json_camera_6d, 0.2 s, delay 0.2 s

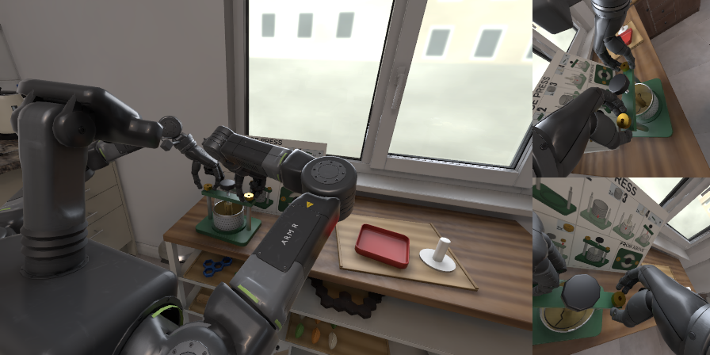R -55 57 775, -4 90 43, 73 -27 63, 35, tips 15 21 124, 23 72 125, 6 71 125, -10 39 63, -21 39 58. L -200 27 828, -4 90 43, -100 -3 -4, 35, tips 15 -22 125, 24 -71 125, 6 -72 125, -10 -39 63, -22 -39 58. Base. Camera 539, 3 -90 -43
{"right": {"position": [-0.055, 0.057, 0.775], "rotation": [-0.684, -0.339, 0.646, 0.728, -0.272, 0.629], "gripper": 0.035, "thumb": [0.015, 0.021, 0.124], "index": [0.023, 0.072, 0.125], "middle": [0.006, 0.071, 0.125], "ring": [-0.010, 0.039, 0.063], "little": [-0.021, 0.039, 0.058]}, "left": {"position": [-0.200, 0.027, 0.828], "rotation": [0.022, 0.431, -0.902, -0.999, -0.025, -0.037], "gripper": 0.035, "thumb": [0.015, -0.022, 0.125], "index": [0.024, -0.071, 0.125], "middle": [0.006, -0.072, 0.125], "ring": [-0.010, -0.039, 0.063], "little": [-0.022, -0.039, 0.058]}, "base": [0.000, 0.000, 0.000]}

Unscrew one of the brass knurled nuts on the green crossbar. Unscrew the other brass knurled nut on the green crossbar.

{"right": {"position": [-0.056, 0.056, 0.774], "rotation": [-0.465, -0.390, 0.795, 0.885, -0.174, 0.432], "gripper": 0.036, "thumb": [0.015, 0.021, 0.124], "index": [0.023, 0.072, 0.125], "middle": [0.007, 0.072, 0.125], "ring": [-0.010, 0.040, 0.065], "little": [-0.021, 0.039, 0.060]}, "left": {"position": [-0.200, 0.027, 0.827], "rotation": [-0.252, 0.410, -0.877, -0.967, -0.133, 0.215], "gripper": 0.035, "thumb": [0.015, -0.022, 0.125], "index": [0.024, -0.071, 0.125], "middle": [0.006, -0.072, 0.126], "ring": [-0.010, -0.040, 0.065], "little": [-0.021, -0.039, 0.060]}, "base": [0.000, 0.000, 0.000]}
